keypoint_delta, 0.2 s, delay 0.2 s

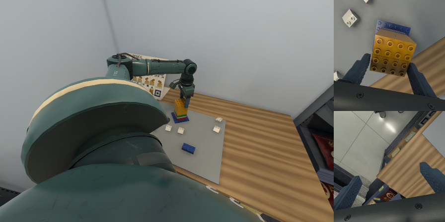R 326 184 -14, 0 100 0, -50 0 87, 110. L 101 437 543, 0 100 0, -25 0 97, 70. Base. Head 60 43. Camera 572, 0 69 73, 100 0 0

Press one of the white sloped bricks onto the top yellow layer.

R500500500 L548479492516499502480499497 B500500500 E499500
